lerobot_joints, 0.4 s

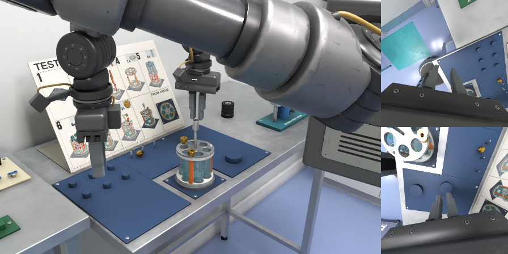R joints 111 6 -118 102 -61 15 -99, 495 -65 100, 0 0 -100, 97 23 0, 12. L joints 123 46 -125 121 -70 14 23, 451 330 145, 0 0 -100, 67 -74 0, 29. Torso joints 776. Base. Camera -13 726 492, 51 -76 -42, -83 -56 1
{"right_j1.pos": 111.1, "right_j2.pos": 6.3, "right_j3.pos": -118.1, "right_j4.pos": 101.8, "right_j5.pos": -60.6, "right_j6.pos": 15.3, "right_j7.pos": -99.1, "right_grip.pos": 11, "left_j1.pos": 123.0, "left_j2.pos": 45.8, "left_j3.pos": -125.1, "left_j4.pos": 121.2, "left_j5.pos": -69.8, "left_j6.pos": 13.9, "left_j7.pos": 22.9, "left_grip.pos": 26, "t1.pos": 775.8, "forward.pos": 0.0, "left.pos": 0.0, "turn_left.pos": 0.0}

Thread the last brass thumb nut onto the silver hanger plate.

{"right_j1.pos": 107.2, "right_j2.pos": -3.4, "right_j3.pos": -119.0, "right_j4.pos": 82.3, "right_j5.pos": -62.2, "right_j6.pos": 19.4, "right_j7.pos": -95.5, "right_grip.pos": 19, "left_j1.pos": 123.0, "left_j2.pos": 45.8, "left_j3.pos": -125.1, "left_j4.pos": 121.2, "left_j5.pos": -69.8, "left_j6.pos": 14.0, "left_j7.pos": 22.8, "left_grip.pos": 26, "t1.pos": 775.7, "forward.pos": 0.0, "left.pos": 0.0, "turn_left.pos": 0.0}
